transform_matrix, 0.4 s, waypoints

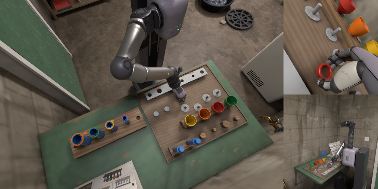R 397 -102 25, 0 0 -100, 99 17 0, 29, tips 13 18 104, 20 60 105, 5 59 105, -8 34 53. Base. Camera 570 -426 869, -33 15 -93, 49 87 -3
matrix: -0.171 0.985 -0.004 0.397 0.985 0.171 0.003 -0.102 0.003 -0.004 -1.000 0.025; gripper: 0.029; thumb: 0.013 0.018 0.104; index: 0.020 0.060 0.105; middle: 0.005 0.059 0.105; ring: -0.008 0.034 0.053
base: 0.000 0.000 0.000

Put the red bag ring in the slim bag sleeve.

matrix: -0.171 0.985 -0.004 0.408 0.985 0.171 0.003 -0.128 0.003 -0.003 -1.000 0.093; gripper: 0.014; thumb: 0.014 0.030 0.102; index: 0.019 0.052 0.103; middle: 0.005 0.054 0.104; ring: -0.008 0.034 0.050
